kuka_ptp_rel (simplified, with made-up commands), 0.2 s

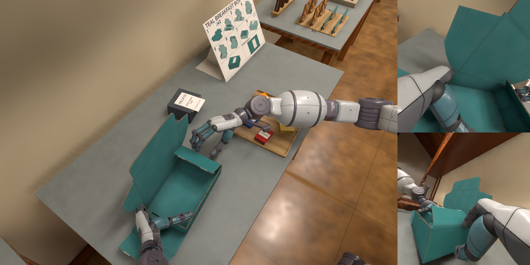R joints 71 32 -56 91 111 -30 -44, 753 86 99, 7 70 -71, 43 62 65, 58, tips 22 17 153, 26 92 154, 6 99 154. L joints 59 70 -55 99 119 -19 31, 714 317 47, 10 -91 -41, -94 -23 26, 119, tips 31 38 138, 29 -148 141, 6 -149 141. Torso joints 444. Base. Camera 375 533 942, 42 -45 -79, -73 -69 1

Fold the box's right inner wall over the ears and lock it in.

R: PTP_REL {A1 -0.96, A2 -1.12, A3 1.69, A4 -0.22, A5 -0.30, A6 -2.01, A7 -8.48}
R: GRIP(63.7)
R: SET_index({index_x 1.9, index_y 2.7, index_z 0.1})
L: PTP_REL {A1 -0.16, A2 -0.19, A3 0.24, A4 -0.30, A5 0.24, A6 -0.23, A7 -0.31}
